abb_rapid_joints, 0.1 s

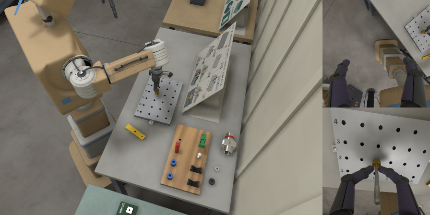R joints 94 9 -129 85 -53 7 -58, 403 -164 81, 0 -1 -100, -71 -70 0, 10, tips 0 -14 145, 0 12 145. L joints 135 28 -107 108 -83 39 -103, 347 218 396, 0 0 -100, 0 -100 0, 126, tips 0 75 146, 0 -74 147. Torso joints 668. Base. Camera -55 -905 1207, 30 46 -84, 84 -55 0
T_ROB_R: MoveAbsJ [94.3,8.8,-128.8,84.9,-52.6,7.1,-57.5], vmax, fine, tool0;
T_ROB_R: g_MoveTo 9.7;
T_ROB_R: Set_thumb [0.0,-13.8,145.0];
T_ROB_R: Set_index [0.0,12.5,144.9];
T_ROB_L: MoveAbsJ [135.3,27.6,-106.9,107.9,-83.4,39.1,-103.4], vmax, fine, tool0;
T_ROB_L: g_MoveTo 126.1;
T_ROB_L: Set_thumb [0.0,74.6,146.0];
T_ROB_L: Set_index [0.0,-74.0,146.6];
Set_torso [667.6];
Set_base [0.0,0.0,0.0];

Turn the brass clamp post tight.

T_ROB_R: MoveAbsJ [94.9,8.8,-129.3,85.3,-52.0,7.4,-81.1], vmax, fine, tool0;
T_ROB_R: g_MoveTo 17.2;
T_ROB_R: Set_thumb [0.0,-17.5,145.8];
T_ROB_R: Set_index [0.0,16.5,146.8];
T_ROB_L: MoveAbsJ [135.8,27.4,-107.2,107.7,-83.3,39.5,-103.5], vmax, fine, tool0;
Set_torso [665.9];
Set_base [0.1,0.0,0.0];
